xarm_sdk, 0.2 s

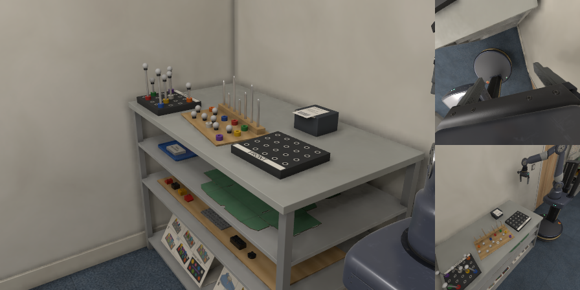R 305 -326 280, 0 0 -100, 0 -100 0, 110. Base. Camera -272 675 556, 80 -45 -39, -50 -87 -2
arm.set_servo_cartesian([305.2, -326.1, 279.9, -179.9, 0.0, 0.0])
arm.set_gripper_position(850)
base.move(0.0, 0.0, 0.0)

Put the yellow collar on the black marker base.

arm.set_servo_cartesian([303.0, -325.4, 280.5, -180.0, -0.1, 0.0])
base.move(12.2, 44.1, -4.0)
